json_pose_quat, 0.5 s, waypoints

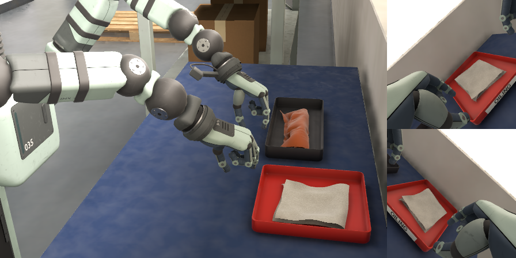R 612 -98 140, 11 23 -97, 98 14 15, 22, tips 13 16 105, 13 63 105, 5 37 62, -8 34 55. L 612 87 139, 11 -23 -97, -98 14 -14, 21, tips 13 -16 105, 13 -63 105, 6 -37 62, -8 -34 56. Base. Camera 741 -897 606, -23 87 -43, 97 24 -4
{"right": {"position": [0.612, -0.098, 0.140], "rotation": [0.031, -0.643, -0.755, -0.123], "gripper": 0.022, "thumb": [0.013, 0.016, 0.105], "index": [0.013, 0.063, 0.105], "middle": [0.005, 0.037, 0.062], "ring": [-0.008, 0.034, 0.055]}, "left": {"position": [0.612, 0.087, 0.139], "rotation": [0.035, 0.644, -0.754, 0.122], "gripper": 0.021, "thumb": [0.013, -0.016, 0.105], "index": [0.013, -0.063, 0.105], "middle": [0.006, -0.037, 0.062], "ring": [-0.008, -0.034, 0.056]}, "base": [0.000, 0.000, 0.000]}

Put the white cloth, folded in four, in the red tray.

{"done": true}
